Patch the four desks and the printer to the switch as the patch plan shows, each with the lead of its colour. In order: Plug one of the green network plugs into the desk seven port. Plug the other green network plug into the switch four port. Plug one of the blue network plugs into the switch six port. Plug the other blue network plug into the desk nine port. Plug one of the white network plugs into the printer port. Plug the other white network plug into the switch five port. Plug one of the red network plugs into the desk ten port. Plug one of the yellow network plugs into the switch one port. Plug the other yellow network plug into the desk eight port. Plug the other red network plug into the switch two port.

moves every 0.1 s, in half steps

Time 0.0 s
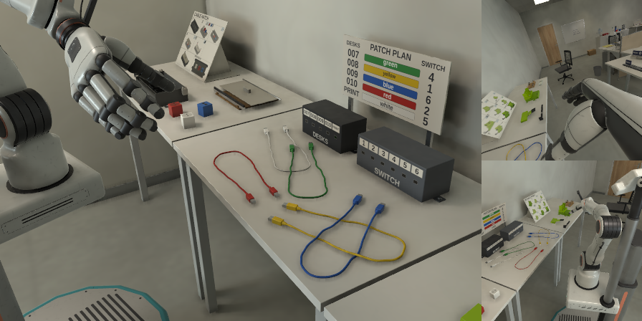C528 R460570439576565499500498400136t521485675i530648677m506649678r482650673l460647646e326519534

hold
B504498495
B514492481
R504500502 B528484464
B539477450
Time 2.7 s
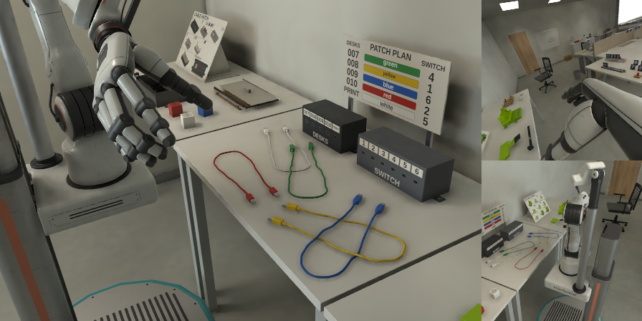C528 R475570412572565476471498404136t521484675i530649677m506649678r482650673l460647646e374519543

hold
Ri499500500m500495500r500499500
Ri496500500m500466495r500478502l501493503
Ri494500500m501429471r501439488l503462509
Ri493500499m502427444r503413448l509419487
Rm503453439r503434425l509417448
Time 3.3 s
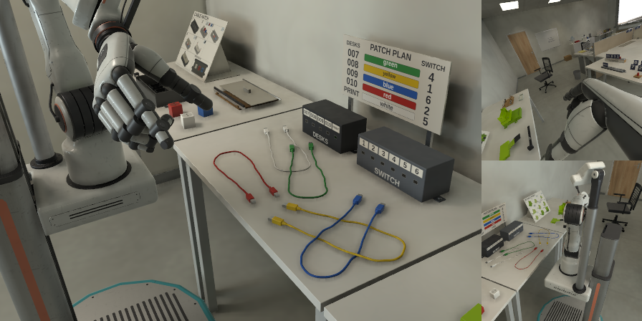C528 R475570412572565476470498404103t521484675i523646677m507571635r484569641l466582647e374519543

Rm502482462r502472438l505452433
Rm501495486r501496476l502489456
Rm500498492r501500497
Rt500501500i499500500r501500496l501501494
R510512498502498504500t500507501i500494500
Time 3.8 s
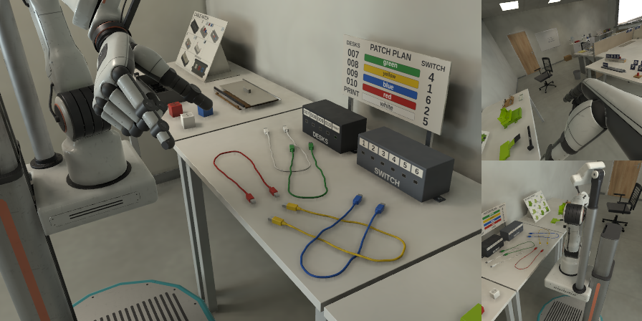C528 R475570412572565476471498404096t522485675i521643678m508562606r486557597l470555587e374519543

R520530496504494508500t500512501i500490500
R540546502506490512500t500516501i500489500
R554554514508486514500t500513500i500490499
R566554530506480516500t500513500i500489500
R572552542506476516500t500513500i500488500
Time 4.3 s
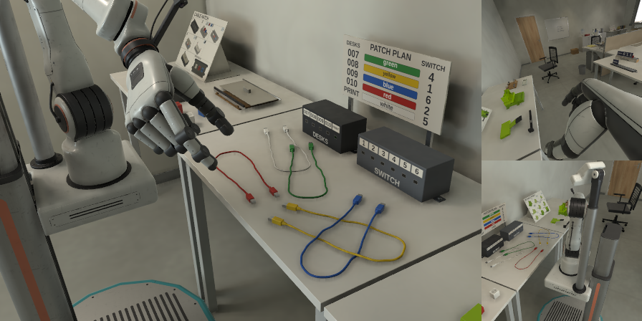C528 R487583417565575489484500401066t522507676i522624678m508562605r486556594l470555584e378515532

R574546552504474514500t500513500i500487500
R572544560502474512500t500511500i500488500
R568540566502474512500t500510500i500488500
R568538572502472510500t500510500i500488500
R566536576500472510500t500509500i500488500
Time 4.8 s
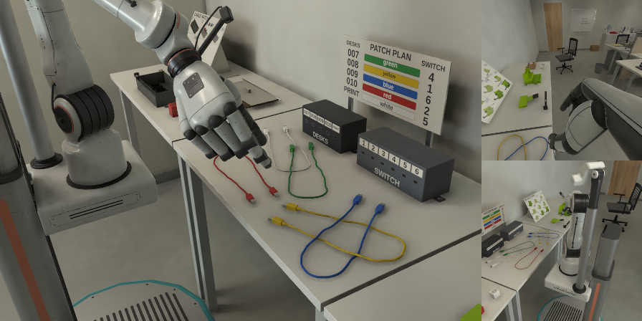C528 R506595434556583505507501400038t522524677i522605678m508562605r486556594l470555584e383512522

R562534578500472510500t500509500i500494500
R558532582500472510500t500510500i500495500
R554532584500472508500t500501500
R550530588498472508500t500508499i501487498m500500498r499501497l500501498
R546528590498472508500t500502500i500497500m500500501r500501500l501500500
